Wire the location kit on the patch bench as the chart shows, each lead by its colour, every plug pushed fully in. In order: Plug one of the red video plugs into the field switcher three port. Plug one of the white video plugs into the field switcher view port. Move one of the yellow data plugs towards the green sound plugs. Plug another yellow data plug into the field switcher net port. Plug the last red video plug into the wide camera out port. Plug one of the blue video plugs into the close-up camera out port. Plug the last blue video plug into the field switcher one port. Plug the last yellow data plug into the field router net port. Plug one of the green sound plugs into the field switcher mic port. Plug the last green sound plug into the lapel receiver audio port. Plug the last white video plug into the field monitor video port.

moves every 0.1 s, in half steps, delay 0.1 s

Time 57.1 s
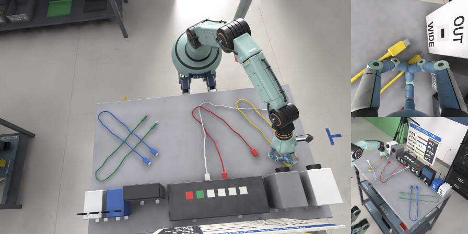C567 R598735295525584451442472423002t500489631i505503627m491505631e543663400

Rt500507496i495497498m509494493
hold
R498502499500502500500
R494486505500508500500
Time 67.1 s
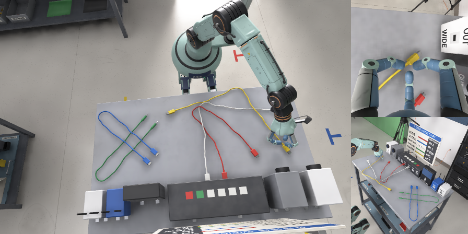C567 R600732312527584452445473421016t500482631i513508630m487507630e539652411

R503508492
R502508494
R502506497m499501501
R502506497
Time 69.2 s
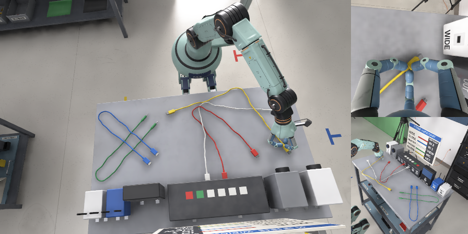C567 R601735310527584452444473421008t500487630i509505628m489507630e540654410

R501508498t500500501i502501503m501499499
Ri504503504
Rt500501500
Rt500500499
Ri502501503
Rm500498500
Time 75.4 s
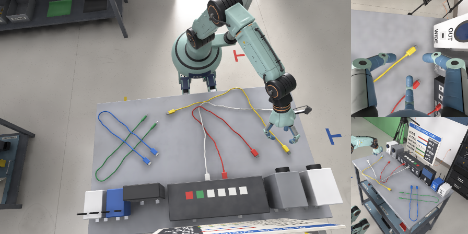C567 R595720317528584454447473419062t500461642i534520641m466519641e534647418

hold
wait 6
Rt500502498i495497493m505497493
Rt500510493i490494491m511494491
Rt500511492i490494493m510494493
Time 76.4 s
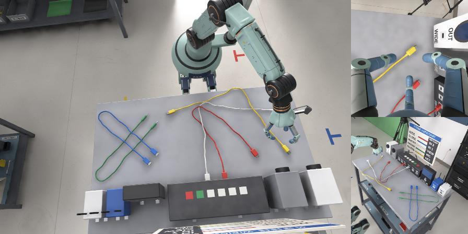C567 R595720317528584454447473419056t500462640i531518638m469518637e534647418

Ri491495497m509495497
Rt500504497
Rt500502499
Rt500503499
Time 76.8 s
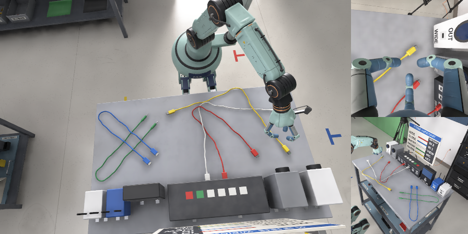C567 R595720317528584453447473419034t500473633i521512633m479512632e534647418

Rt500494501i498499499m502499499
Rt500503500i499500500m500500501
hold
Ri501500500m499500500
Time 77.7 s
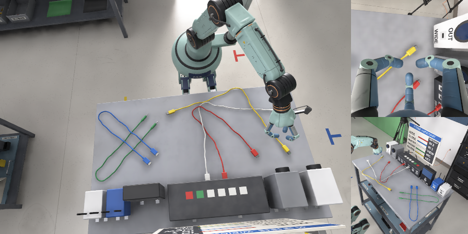C567 R595720317528584454447473419030t500477633i520511632m480511632e534647418

R504540491
R505546489
R506540492
R503522495
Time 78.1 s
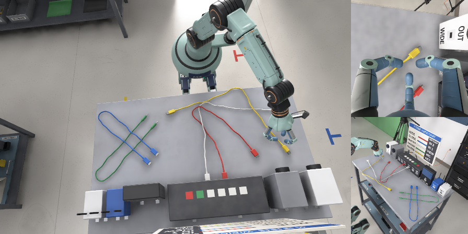C567 R597728315528584454447473419030t500477633i520511632m480511632e536649415

hold
hold
hold
R501502498t500505500i496498500m504498500
R503504495500498500500
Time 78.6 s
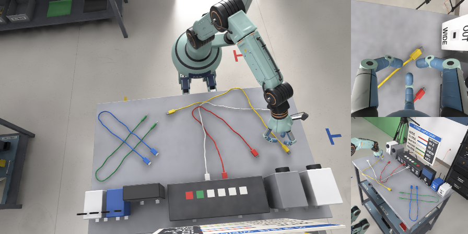C567 R597730315528584454447473419029t500478633i520511632m480511632e536650414

R506504492t500501500i498499500m502500500
R504504491t500501498i497498498m503499498
R504504491t500499500i499500500m500500501
R504506491t500503498i496498498m504497498
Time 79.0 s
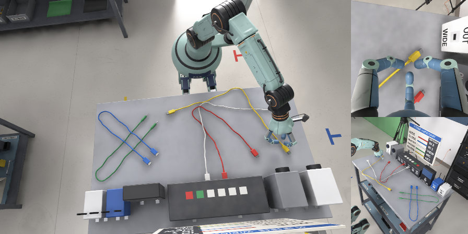C567 R598731313528584454448473419022t500481632i516509631m484510632e537651413

R506506492498498499500t500505498i493496496m507496496
R506506492t500501501i500500501m500500501
R506506492
R505506493
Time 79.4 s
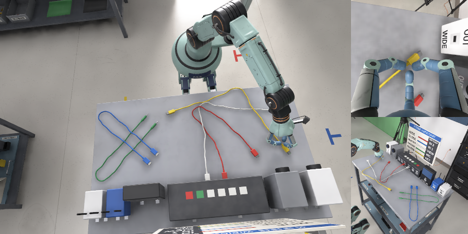C567 R599732311529584453449473419017t500483632i514508631m486508632e538652411

R503508495
R501508496
R500506497
R500504500
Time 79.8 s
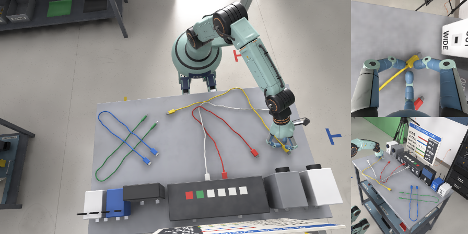C567 R600733310529584453449473419020t500482633i515509632m484509633e539653410

R500506500
R500506500
R500506500
hold
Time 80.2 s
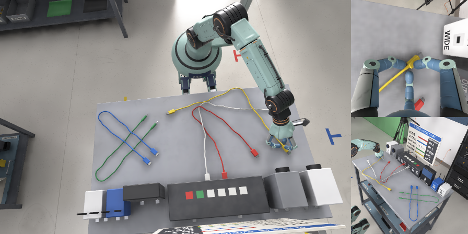C567 R600734310529584454449473419020t500482633i515509632m484509633e539654410

R500500500
hold
Rt500499500
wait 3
R500502500t500502500i498499500m502499500
R500506500t500505500i496498500m504497500
hold
R500508500t500502499i496498498m504497498
Rt500501498i496497497m504498497
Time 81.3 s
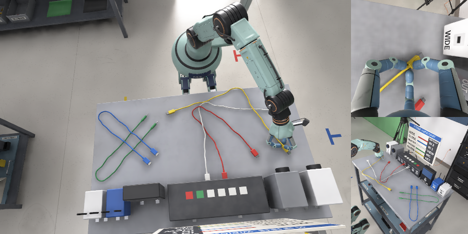C567 R600734311529583453449473419013t500486632i513508632m488507633e539654410

R500510500
hold
R500508500
R500500500500500500500m500500499
hold
Rt500501501i497499500m501499500
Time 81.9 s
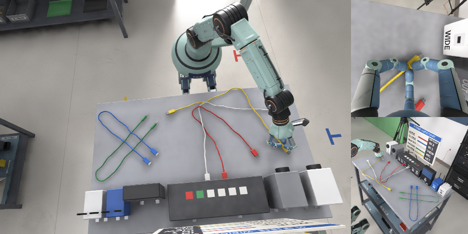C567 R600735310530583453449473419008t500487630i511506630m490506630e539654410

Rm501499500
Rt500501500
Ri498499500
Rt500498500i500501500m499501500
R501500498t500495501i504503502m495503502
R501498498t500494501i506504502m493504502
R500496500t500495501i506504502
R499490502i504502501
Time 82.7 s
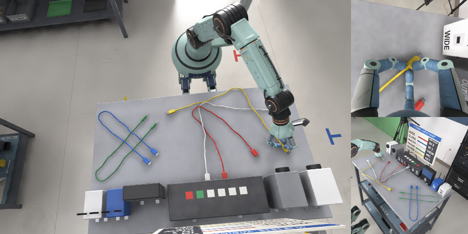C567 R600734310529583453449473419018t500482632i514508632m486508632e539653410

R499486502
hold
hold
hold
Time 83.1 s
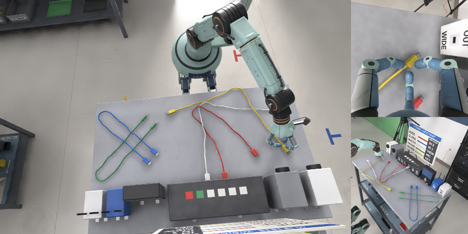C567 R600732311530583453449472419023t500480632i517510632m484510632e538653411

R499500502t500501500i499499500m501499500
R497498505t500503499i496498498m504498498
R495496507502502501500t500501500i499500500m501500500
R493494507502504501500
hold
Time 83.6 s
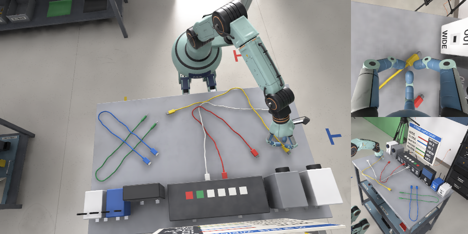C567 R599732312529584453448473419019t500482632i515509632m486509632e538652412

R500502500m499500501
R503506495
R506506492
R505506493
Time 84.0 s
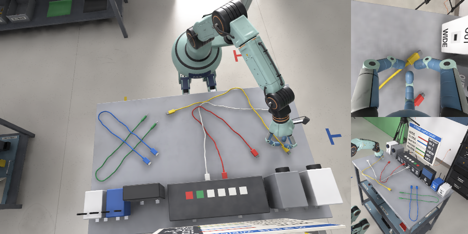C567 R599732311528584453447473419020t500482632i516509632m484509633e538653411

R502508497
R501508498
R500506500
R500504500
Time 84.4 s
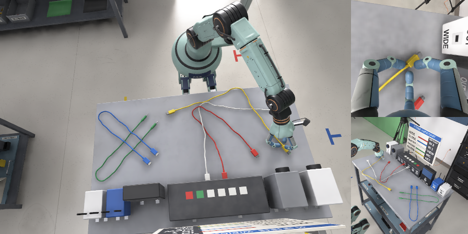C567 R599734311528584453447473419021t500482632i516509632m484509633e539653410

R500504500
R500506500
R499506502
R500500500
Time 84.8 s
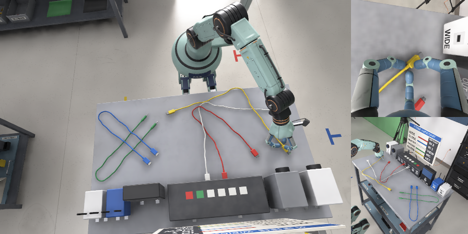C567 R599734311528584453447473420020t500482632i516509632m485509633e539653410

Rm499500500
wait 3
Rt500500501
Rt500505500i496497500m504497500
R500504500
R498506499t500502500i498499500m502499500
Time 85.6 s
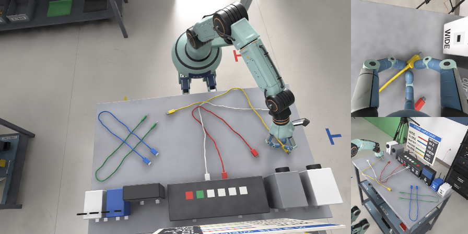C567 R599734311528584453447473419016t500484633i514508633m486508633e539654410

R498506499t500502499i497498498m504498498
R500508500t500502498i496498497m504498497
R500508500i495497497
R500508500502500501500t500502499
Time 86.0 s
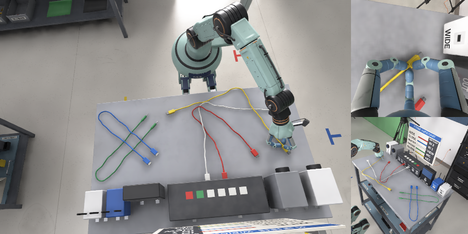C567 R599735311528584453447473420010t500487631i513507631m490506631e539654410

Ri496498499
hold
hold
Rm501499500
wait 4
R500506500
R500504500
hold
Rt500502499i496498499
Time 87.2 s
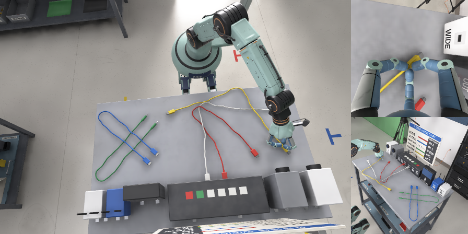C567 R599735311528584453447473419008t500488631i511506630m491505631e539654410

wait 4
Ri497498500
R500504500
R500502500
hold
R500502500
R500500500
hold
Ri497498499m502499499
Rt500503498m503498498
Ri497498499
hold
Rt500504498i497498499m504497497
Rt500505497i496498498
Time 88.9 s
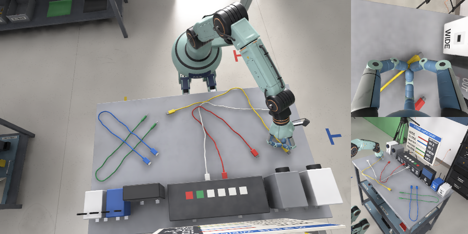C567 R599734311528584453447473419006t500488632i509505630m491506631e539654410

Rm505496496
hold
Ri498499500
R498498499t500505497i497498499m505496496
R500494500
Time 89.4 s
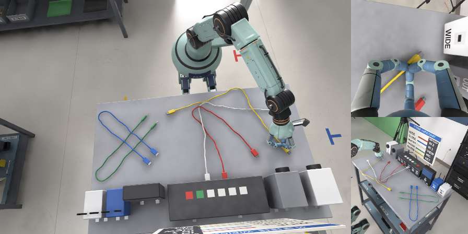C567 R599734311528584454447473419003t500488632i506503628m492506631e539654410

R500494500
R500494500
R498492499
R494478498500502500500
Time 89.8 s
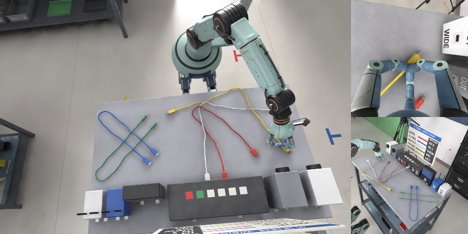C567 R599733311528584454447473419002t500489632i505503628m492506631e539653410

R485462497500504500500
R463450493500508500500
R440444487500510500500
R423448487500510500500
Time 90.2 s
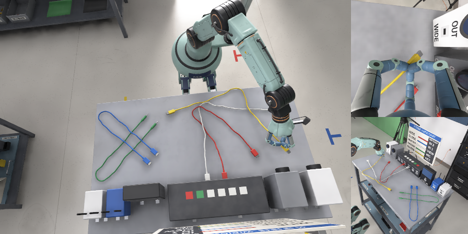C567 R591723309526584452443473422002t500489632i505503628m492506631e535650413

R410456485500510500500
R406464484500510500500
R403470485499510502500
R400478485499510502500
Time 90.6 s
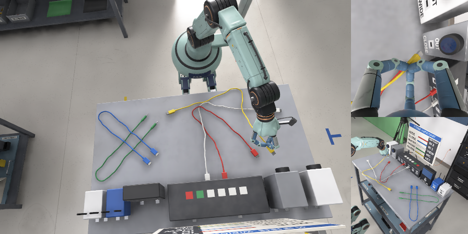C567 R571715306522584450438473427002t500489632i505503628m492506631e528646417

R400484485500510500500
R400488485500510500500
R399494487500510500500
R400498488499510502500
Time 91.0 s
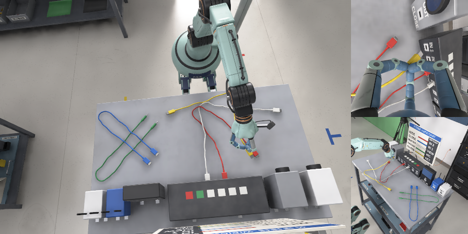C567 R549712302519583448432473431002t500489632i505503628m492506631e523645419

R399500487499510502500
R399504487500510500500
R399508487500510500500
R399512487499510502500
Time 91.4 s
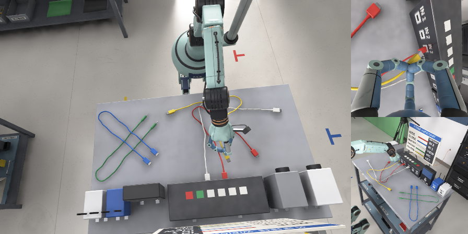C567 R526713299515583447428473436002t500489632i505503628m492506631e518645418

R402516486499510502500
R403520485500510500500
R403522485500510500500
R402528482499510502500
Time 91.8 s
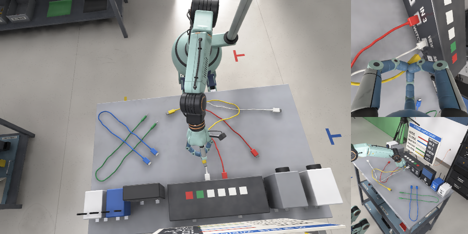C567 R505717296512583446423473442002t500489632i505503628m492506631e513648414

R406530480499512502500
R415532474499512502500
R431530473499510502500
R453524469499508502500t500505497m506495496
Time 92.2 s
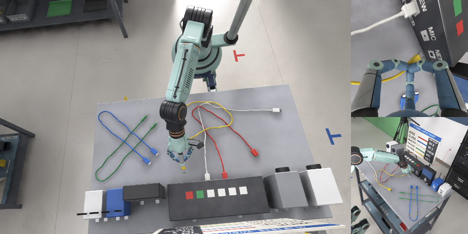C567 R486723291507583445419472448002t500489632i505503628m492506631e507653407

R474516467500506500500
R490508473500504500500
R498504479t500504498i499500500m504496497
R500500486i500500501m503496498
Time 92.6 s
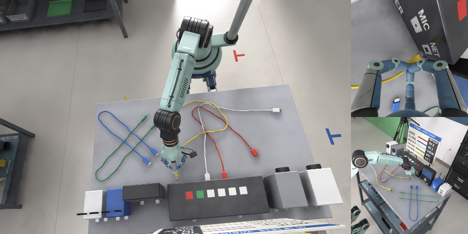C567 R483726285505583445418472451002t500489632i505503629m492506631e505658401

R500500490
R502500494t500505498i498499500m505496497
Rt500505497i497499499m506495496
Rt500506497i496498498m507495495
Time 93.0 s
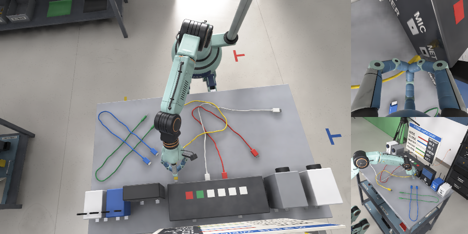C567 R483726283505583444418472451002t500490632i505503630m491506632e505659400

Rm508494494
Rt500506496
hold
hold
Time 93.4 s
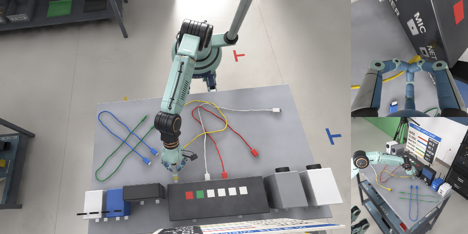C567 R483726283505583444418472451001t500490633i505503630m492506633e505659400

R500500500499500502500
R501500498494500508500
R504500498490498515500
R505500496492498511500
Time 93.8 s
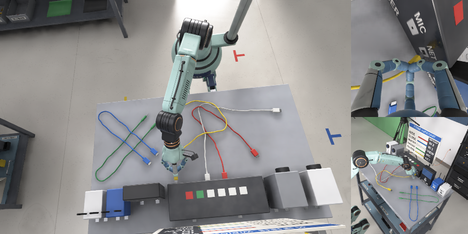C567 R483726283501581441420465452001t500490633i505503630m492506633e506658402

R502500497
R499500494
R499500494
R501500496
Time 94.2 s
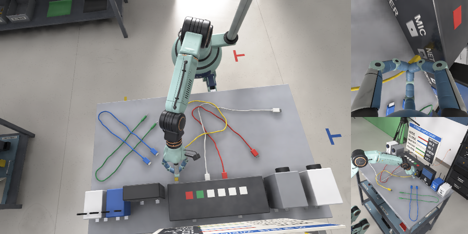C567 R483726282500580440420463452001t500490633i505503630m492506633e506658401

R501500496
R501500496
R500500493t500507496i496497497m509494494
R500500493t500507495i495497496m510493493
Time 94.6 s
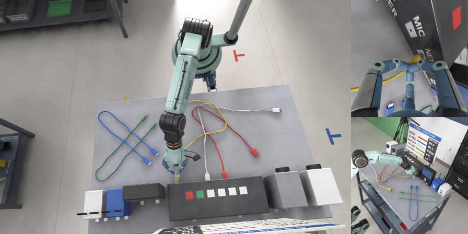C567 R484726281499580440420463452001t500490633i505503630m492506633e506658401

R500502493t500508494i494496495m511493491
R500502500t500509494i493496495m511492491
hold
hold
